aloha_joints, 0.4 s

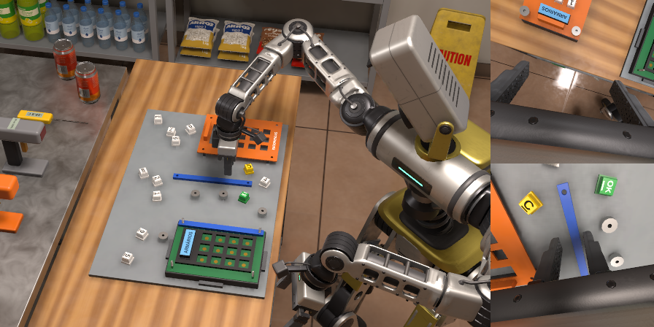R joints 50 104 -61 119 -87 77 -119, 286 -453 76, 0 0 -100, 70 72 0, 30. L joints 107 30 -92 88 -84 73 -160, 540 64 234, 33 -27 -90, -64 -77 0, 110. Torso joints 413. Base. Camera 1146 654 1472, -45 -55 -70, -79 61 3
[1.868, 0.529, -1.612, 1.543, -1.464, 1.266, -2.794, 1.00, 0.874, 1.820, -1.070, 2.079, -1.516, 1.341, -2.076, 0.27, 0.413, 0.000, 0.000, 0.000]

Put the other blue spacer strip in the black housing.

[1.869, 0.529, -1.612, 1.543, -1.464, 1.266, -2.793, 1.00, 0.818, 1.782, -1.138, 2.062, -1.586, 1.235, -2.055, 0.27, 0.413, 0.000, 0.000, 0.000]
